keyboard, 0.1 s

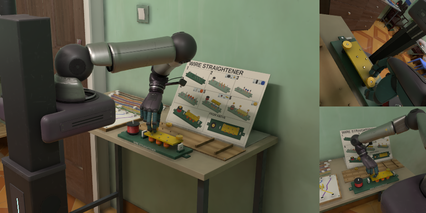R -17 578 1577, 0 100 1, -32 1 -95, 39, tips 15 20 124, 24 74 125, 7 74 125, -10 40 66, -21 39 60. Base. Camera 632, 0 30 95, 100 0 0

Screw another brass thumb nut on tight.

> q12
